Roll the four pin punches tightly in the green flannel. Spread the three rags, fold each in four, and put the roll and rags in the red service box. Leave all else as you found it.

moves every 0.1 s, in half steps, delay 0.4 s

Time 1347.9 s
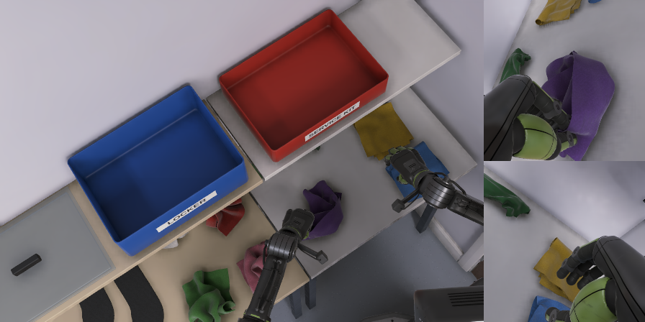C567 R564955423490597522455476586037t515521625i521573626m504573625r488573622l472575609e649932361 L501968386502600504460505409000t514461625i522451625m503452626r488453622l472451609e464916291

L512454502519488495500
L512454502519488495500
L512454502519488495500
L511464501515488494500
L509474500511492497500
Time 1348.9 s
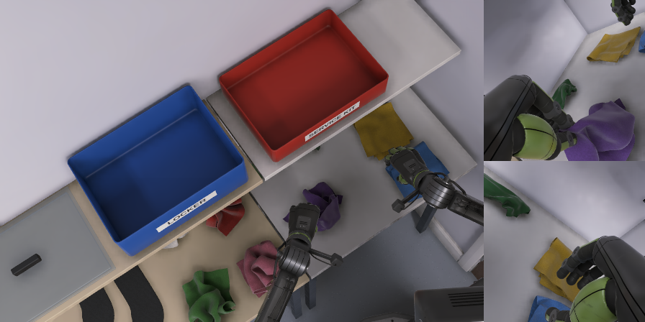C567 R564955423490597522455476586037t515521625i521573626m504573625r488573622l472575609e649931361 L506946389507594533479533408000t514461625i522451625m503452625r488453622l472451609e464919283

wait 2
L504486497507496499500
L508474498512492500500
L513458498516486500500
L514448499522482498500
L514444499524480498500
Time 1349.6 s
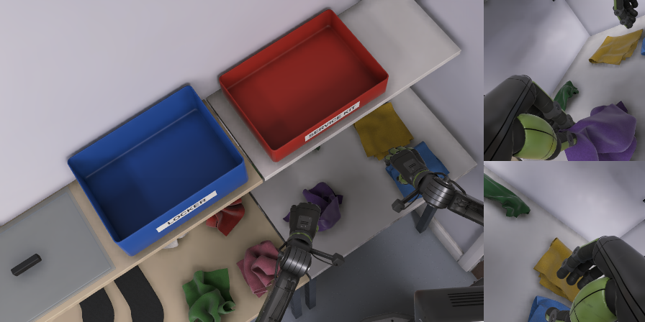C567 R564955423490597522455476586037t515521625i521573626m504573625r488573622l472575609e649931361 L507946389507594533479534408000t514461625i522451625m503452625r488453622l472451609e464920283

L514444499524480498500
L514442499523480499500
L514442499522482498500
L514444499521482500500
L513444498520484502500
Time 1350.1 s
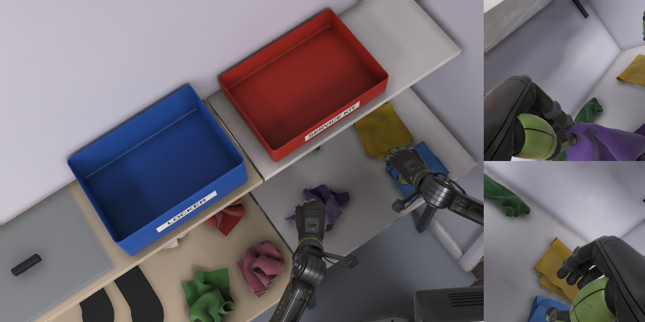C567 R564955423490597522455476586037t515521625i521573626m504573625r488573622l472575609e649931361 L510933390502586551494551414000t514461625i522451625m503452625r488453622l472451609e470927281

L513442498520486502500e529514518
L510442499520488502500
L510442499517488503500
L510444499517488503500
L511442497517490503500
